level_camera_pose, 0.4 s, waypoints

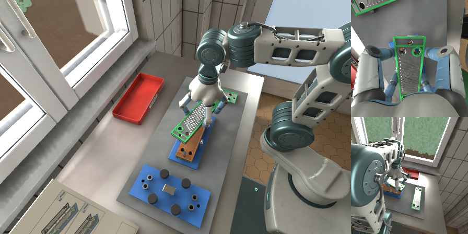R 88 546 417, 0 100 0, 10 0 -99, 83, tips 0 -51 157, 52 0 157, 0 52 157, -51 0 157. Base. Camera 1570, -1 81 59, 100 2 0
R522637354500600500510500401083t500500500i500500500m500500500r500500500 B500500500

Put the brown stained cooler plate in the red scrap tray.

R529636364500600500461500408068t500516497i473500493m500473493r526500494
